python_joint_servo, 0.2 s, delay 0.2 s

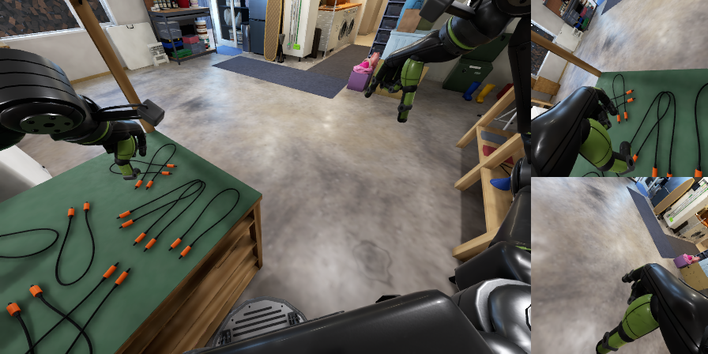R joints 83 67 -34 109 79 -108 32, 425 -361 309, 0 0 -100, 100 0 0, 72, tips 15 -12 123, 15 106 124, 6 44 74, -10 40 67, -21 39 59. L joints 107 52 -82 124 73 -97 67, 439 197 218, -1 15 -99, -100 -1 1, 29, tips 17 -15 109, 17 -75 108, 6 -44 74, -10 -40 66, -21 -39 60. Torso joints 378. Base. Camera 99 -18 495, 65 -14 -74, -21 -98 0
right.servo_j([1.452, 1.170, -0.595, 1.900, 1.383, -1.890, 0.561])
right.gripper.move(0.072)
right.move_thumb(0.015, -0.012, 0.123)
right.move_index(0.015, 0.106, 0.124)
right.move_middle(0.006, 0.044, 0.074)
right.move_ring(-0.010, 0.040, 0.067)
right.move_little(-0.021, 0.039, 0.059)
left.servo_j([1.867, 0.901, -1.433, 2.163, 1.278, -1.690, 1.163])
left.gripper.move(0.029)
left.move_thumb(0.017, -0.015, 0.109)
left.move_index(0.017, -0.075, 0.108)
left.move_middle(0.006, -0.044, 0.074)
left.move_ring(-0.010, -0.040, 0.066)
left.move_little(-0.021, -0.039, 0.060)
torso.move(0.378)
base.move(0.000, 0.000, 0.000)

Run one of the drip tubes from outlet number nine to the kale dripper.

right.servo_j([1.455, 1.168, -0.596, 1.898, 1.382, -1.893, 0.561])
right.move_index(0.016, 0.106, 0.124)
right.move_little(-0.022, 0.039, 0.059)
left.servo_j([1.836, 1.163, -1.493, 2.167, 1.188, -1.591, 0.899])
left.gripper.move(0.017)
left.move_thumb(0.017, -0.023, 0.106)
left.move_index(0.017, -0.067, 0.108)
base.move(0.000, 0.000, -0.001)
